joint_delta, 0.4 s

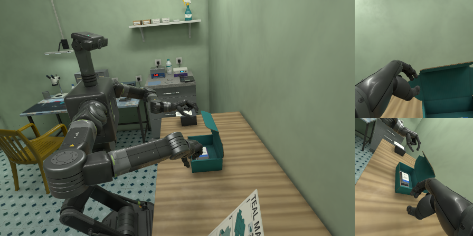R joints 35 92 -40 112 126 -47 -53, 381 -334 1019, 12 18 -98, 53 82 21, 30, tips 15 24 124, 24 69 125, 6 69 125, -10 40 66, -22 39 60. L joints 59 36 -81 126 -20 -70 108, 486 7 1063, 64 -49 -59, -73 -15 -67, 22, tips 16 -30 123, 24 -66 125, 6 -67 124, -10 -40 65, -21 -39 59. Torso joints 336. Base. Camera 254 -999 1548, 12 89 -44, 98 -17 -8

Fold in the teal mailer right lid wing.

R501498500498499497501501t500500500i500500500r500500500l500500500 L508575556438647701579508t499506501i500497500m500498501r500500501l500500501 B500500500
